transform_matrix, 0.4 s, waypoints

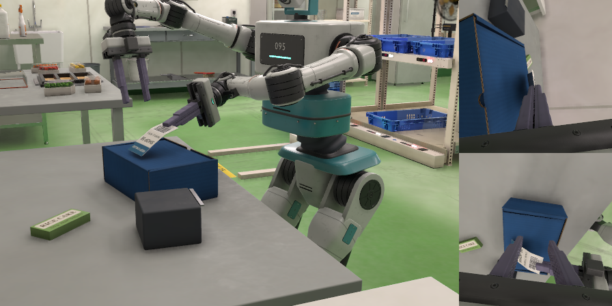R 579 -96 226, 1 34 -94, -100 2 0, 51. L 550 35 168, 92 25 -30, 31 0 95, 0. Base. Camera 1236 1295 473, -55 -79 -26, -82 57 0
right matrix: -0.015 -1.000 0.005 0.579 -0.939 0.016 0.345 -0.096 -0.345 0.000 -0.939 0.226; gripper: 0.051
left matrix: -0.236 0.307 0.922 0.550 0.969 -0.003 0.248 0.035 0.079 0.952 -0.297 0.168; gripper: 0.000
base: 0.000 0.000 0.000

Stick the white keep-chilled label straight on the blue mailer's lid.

right matrix: -0.015 -1.000 0.006 0.579 -0.939 0.016 0.345 -0.096 -0.345 0.000 -0.939 0.226
left matrix: -0.221 0.309 0.925 0.545 0.972 -0.004 0.233 0.035 0.075 0.951 -0.300 0.146
base: 0.000 0.000 0.001
